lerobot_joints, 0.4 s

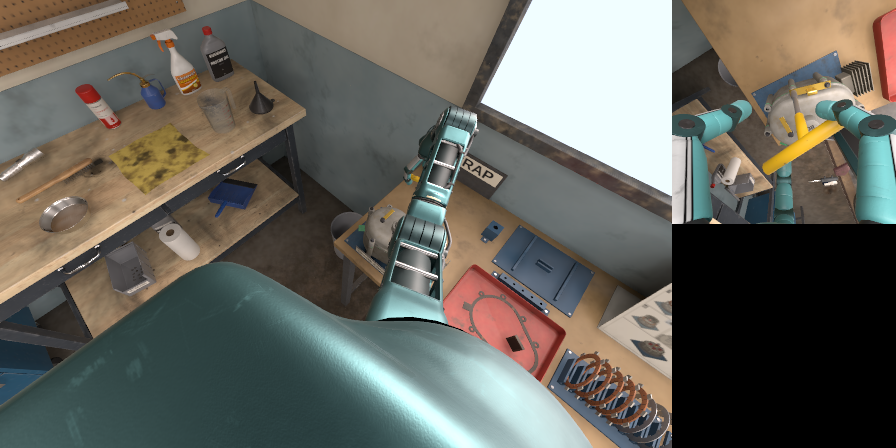R joints -23 49 63 7 -73 169, 631 250 282, 0 -1 -100, -82 -57 0, 78, tips 0 -47 152, 40 23 152, -43 25 152. Torso joints 829. Base. Camera 78 49 889, 36 37 -86, 72 -69 0
{"j1.pos": -23.2, "j2.pos": 48.9, "j3.pos": 63.4, "j4.pos": 7.5, "j5.pos": -73.1, "j6.pos": 168.7, "grip.pos": 53, "thumb_x.pos": 0.0, "thumb_y.pos": -47.1, "thumb_z.pos": 152.4, "index_x.pos": 40.0, "index_y.pos": 23.1, "index_z.pos": 152.3, "middle_x.pos": -42.7, "middle_y.pos": 24.7, "middle_z.pos": 152.4, "t1.pos": 829.2, "forward.pos": 0.0, "left.pos": 0.0, "turn_left.pos": 0.0}

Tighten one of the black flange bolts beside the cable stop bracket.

{"j1.pos": -21.7, "j2.pos": 50.7, "j3.pos": 62.2, "j4.pos": 19.0, "j5.pos": -77.7, "j6.pos": 151.9, "grip.pos": 55, "thumb_x.pos": 0.0, "thumb_y.pos": -50.0, "thumb_z.pos": 152.4, "index_x.pos": 44.7, "index_y.pos": 25.9, "index_z.pos": 152.4, "middle_x.pos": -41.2, "middle_y.pos": 23.8, "middle_z.pos": 151.9, "t1.pos": 829.2, "forward.pos": 0.0, "left.pos": 0.0, "turn_left.pos": 0.0}
